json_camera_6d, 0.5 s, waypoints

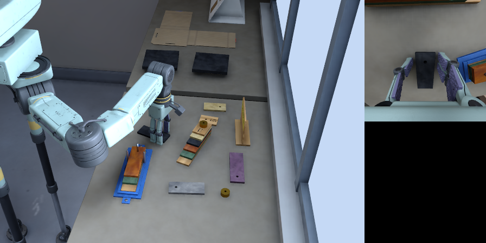R -72 42 1488, -2 79 62, -47 54 -70, 58. Base. Camera 971, 2 -79 -62
{"arm": {"position": [-0.072, 0.042, 1.488], "rotation": [0.883, 0.302, -0.359, -0.469, 0.540, -0.699], "gripper": 0.058}, "base": [0.000, 0.000, 0.000]}

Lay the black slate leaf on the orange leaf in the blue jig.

{"arm": {"position": [-0.072, 0.042, 1.488], "rotation": [0.883, 0.300, -0.360, -0.469, 0.539, -0.699], "gripper": 0.018}, "base": [0.000, 0.000, 0.000]}
